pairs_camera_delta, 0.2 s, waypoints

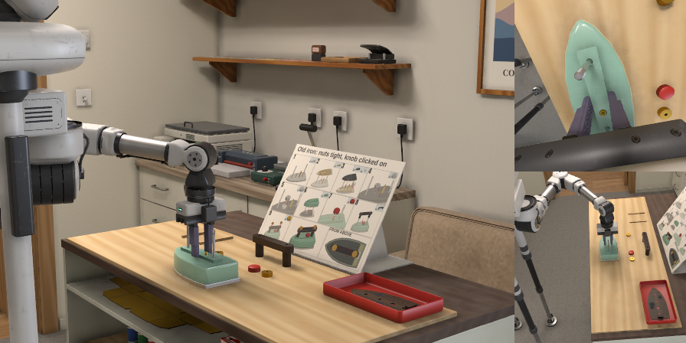R -131 187 1883, 1 99 17, 80 -10 59, 25. Base. Camera 580, 0 -99 -17

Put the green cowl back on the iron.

position x=+0 y=+1 z=+0 rotation rx=-0.2 ry=-0.1 rz=+0.5 grip=+15 | base forward=+0 left=+0 turn_left=+0.0
